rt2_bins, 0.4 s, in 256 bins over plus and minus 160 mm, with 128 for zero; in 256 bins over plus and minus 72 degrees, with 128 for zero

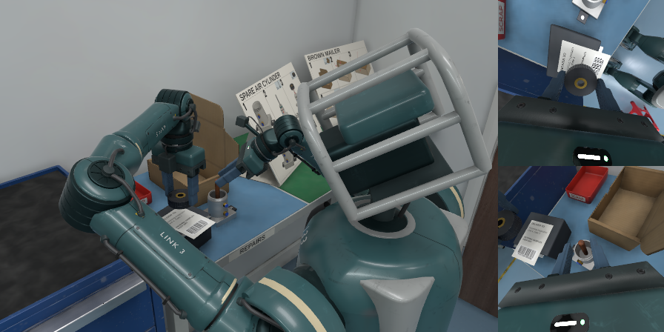R 487 -103 972, 61 45 -65, 60 -80 0, 34. L 462 48 1002, 0 0 -100, -98 -19 0, 57. Base. Camera -176 521 1493, 60 -65 -47, -73 -68 1

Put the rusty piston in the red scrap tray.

0 138 134 113 128 128 128 199 128 128 128 128 128 128 146 128 128 128
